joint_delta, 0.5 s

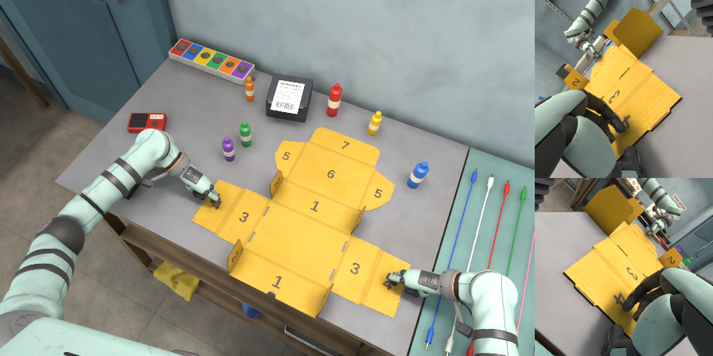R joints 42 48 -28 70 133 -94 -54, 516 -255 1, 1 21 -98, 0 98 21, 11, tips 14 23 90, 14 56 92, 5 37 62. L joints 41 45 -22 69 130 -99 -52, 517 258 0, 0 -21 -98, 0 98 -21, 11, tips 14 -23 90, 15 -56 92, 5 -37 62. Torso joints 234. Base. Camera 167 -96 903, 46 24 -86, 44 -90 -1

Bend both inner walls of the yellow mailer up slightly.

R504493494514489512515489t501501500i500500500m500500500 L503494494517490512515489t500499500i500500500m500500501 B500500500
